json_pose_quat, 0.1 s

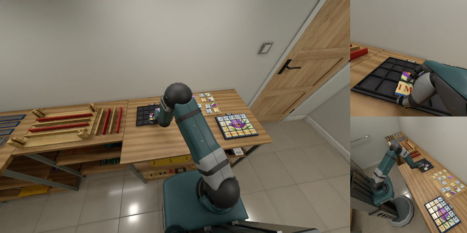R 620 259 34, 18 49 -85, 98 -16 12, 32, tips 15 14 125, 15 78 126, 6 45 62. Base. Head -8 51. Camera 15 162 796, 62 -9 -78, -14 -99 0
{"arm": {"position": [0.620, 0.259, 0.034], "rotation": [0.127, -0.723, -0.636, -0.238], "gripper": 0.032, "thumb": [0.015, 0.014, 0.125], "index": [0.015, 0.078, 0.126], "middle": [0.006, 0.045, 0.062]}, "base": [0.000, 0.000, 0.000], "head": [-0.141, 0.891]}

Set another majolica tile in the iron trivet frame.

{"arm": {"position": [0.621, 0.260, 0.034], "rotation": [0.128, -0.723, -0.636, -0.238], "gripper": 0.035, "thumb": [0.015, 0.013, 0.125], "index": [0.015, 0.082, 0.126], "middle": [0.006, 0.044, 0.064]}, "head": [-0.141, 0.890]}
